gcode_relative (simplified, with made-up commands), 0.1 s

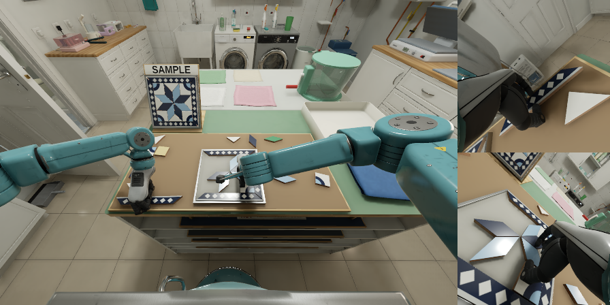R 454 -46 27, -1 3 -100, 100 -3 -1, 22, tips 17 21 107, 17 73 107, 6 44 65. L 364 269 11, 0 0 -100, 100 2 0, 12, tips 17 -28 106, 18 -66 107, 7 -44 72. Base. Head 0 49. Camera 146 0 511, 66 0 -75, 0 -100 0

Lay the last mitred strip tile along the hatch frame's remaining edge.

T1 G91 G1 X0.0 Y0.0 Z2.0 A0.0 B0.0 C0.0 S23.2
T1 M100 (middle) 0.0 -0.7 1.2
T2 G91 G1 X0.0 Y0.0 Z0.0 A0.0 B0.0 C0.0 S0.0
T2 M100 (thumb) 0.1 -2.8 -0.1
T2 M100 (index) 0.2 2.8 1.1
T2 M100 (middle) 0.0 0.0 -1.0
